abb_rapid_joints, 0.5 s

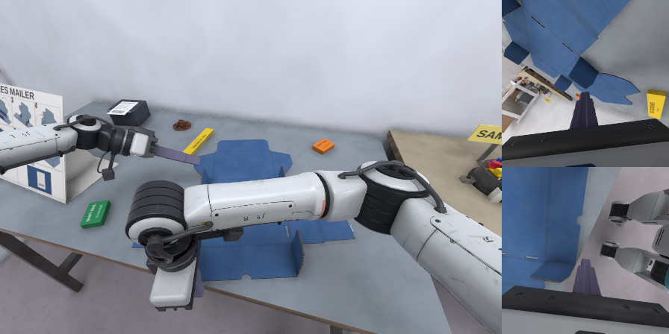R joints 75 -6 -88 97 -104 95 10, 302 108 826, 0 0 -100, -100 -5 0, 0. L joints 89 46 -109 68 -20 48 -47, 617 159 899, 25 -81 -53, 64 55 -54, 0. Torso joints 315. Base. Head 0 42. Camera 154 0 1291, 74 0 -67, 0 -100 0
T_ROB_R: MoveAbsJ [75.2,-6.0,-88.0,97.2,-104.1,95.2,9.6], vmax, fine, tool0;
T_ROB_R: g_MoveTo 0.0;
T_ROB_L: MoveAbsJ [89.0,46.0,-108.9,68.0,-20.0,48.3,-47.1], vmax, fine, tool0;
T_ROB_L: g_MoveTo 0.0;
Set_torso [315.2];
Set_base [0.0,0.0,0.0];
Set_head [-0.1,42.0];

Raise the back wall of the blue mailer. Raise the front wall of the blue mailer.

T_ROB_R: MoveAbsJ [74.5,-6.0,-88.9,96.0,-105.0,94.2,8.6], vmax, fine, tool0;
T_ROB_L: MoveAbsJ [89.0,46.4,-108.8,68.3,-19.9,48.2,-46.9], vmax, fine, tool0;
T_ROB_L: g_MoveTo 40.0;
